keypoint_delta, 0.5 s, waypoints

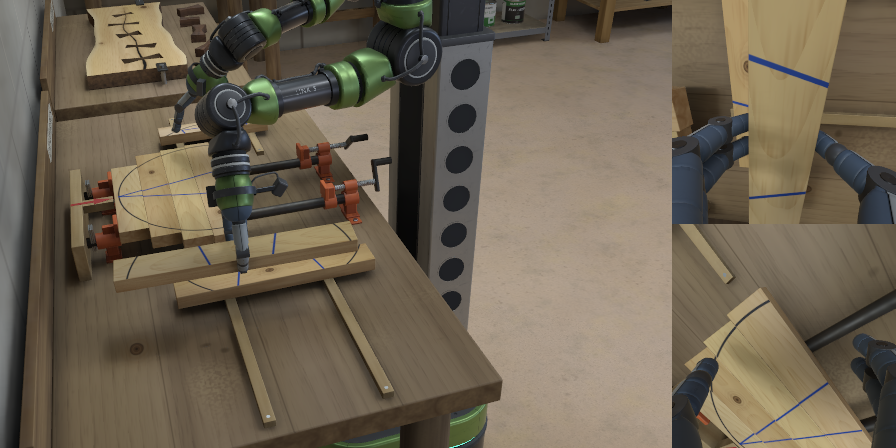R -295 667 1484, -13 99 1, 97 13 -22, 121, tips 0 -70 146, 12 69 147, -12 69 147. L -172 676 1022, -2 100 9, 23 9 -97, 49, tips 0 32 145, 12 -34 146, -12 -34 147. Base. Camera 799, -1 52 85, 100 2 0

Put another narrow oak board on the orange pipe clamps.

R461501669587526563490476415t500500500i500500500m500500500 L452500627484500535555493502t500476493i500521495m500522495 B500500500
